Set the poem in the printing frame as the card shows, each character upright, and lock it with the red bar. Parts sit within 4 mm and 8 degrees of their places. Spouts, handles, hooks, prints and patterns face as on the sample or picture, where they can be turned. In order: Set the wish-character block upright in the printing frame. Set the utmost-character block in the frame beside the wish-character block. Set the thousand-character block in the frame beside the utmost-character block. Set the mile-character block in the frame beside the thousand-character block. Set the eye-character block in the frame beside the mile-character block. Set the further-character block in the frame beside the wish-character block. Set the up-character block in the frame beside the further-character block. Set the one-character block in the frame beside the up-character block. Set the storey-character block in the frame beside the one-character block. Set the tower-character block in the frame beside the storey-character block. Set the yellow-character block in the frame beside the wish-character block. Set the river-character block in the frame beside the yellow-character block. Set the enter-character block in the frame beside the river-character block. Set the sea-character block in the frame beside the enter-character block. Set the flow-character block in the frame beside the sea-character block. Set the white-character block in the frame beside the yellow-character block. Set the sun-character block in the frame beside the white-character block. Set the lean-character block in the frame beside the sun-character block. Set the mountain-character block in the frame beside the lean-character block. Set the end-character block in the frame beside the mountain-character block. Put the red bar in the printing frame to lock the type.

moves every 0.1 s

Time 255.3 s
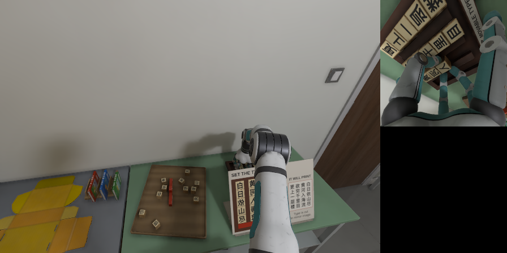C536 R576712432500600500400500492027t500479647i602467638m513518647r487518647l398467638e558595347

R500498499t500501500m500499500r500499500l499500500
Rt500499500m500501500r499500500
Rt500499500m501501500r499501500
R500498499t500499500m501501500
R500497499t500499500m501501500r499502500l501500501
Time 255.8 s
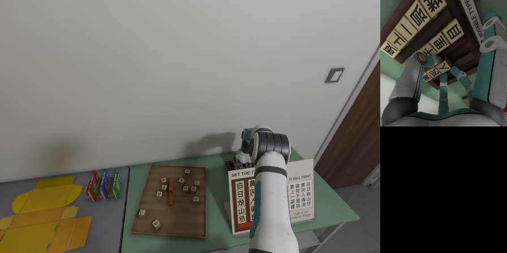C536 R576712432500600500400500492030t500477647i602467638m513519647r486519647l398467638e558595347

R500492499t500498500m501501500
R499487499500501500500i504499497r500501500l497499497
R495482498500503500500i507498495l493497494
R489479497500507500500i509497493r500499500
R480477496500514500500i507498494l492497493
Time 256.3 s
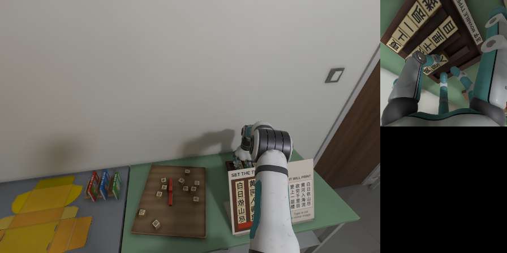C536 R574705431500600501400500498033t500475647i608465634m514520647r486520647l393465634e556590345

R470479494500522500500
R460485492500529500500i503499497
R453490491499535500500
R448495490499538501500l499500499
R447497490500539501500
